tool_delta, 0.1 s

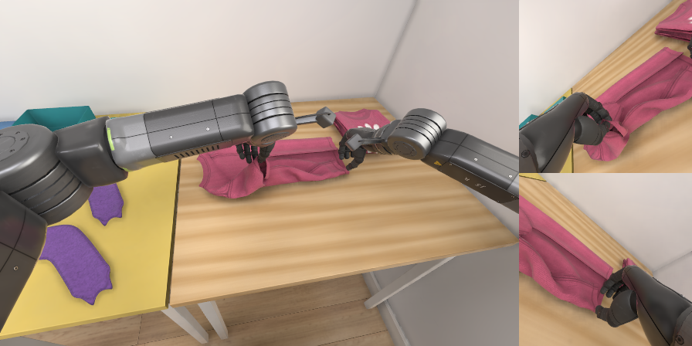R 254 427 450, -1 99 11, -17 -11 98, 23, tips 15 28 125, 21 66 125, 4 66 125, -12 66 122, -28 68 109. L 14 375 390, 0 100 0, 17 0 -98, 0, tips 15 -51 119, 22 -59 125, 4 -55 124, -12 -53 122, -28 -55 109. Base. Camera 478, 2 73 68, 100 -3 0

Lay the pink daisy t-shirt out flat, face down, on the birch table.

R500516494506500500501t500500500i500500500m500500500r500500500l500500500 L500500500t504480488i498519492m501505498r500499500 B500500500
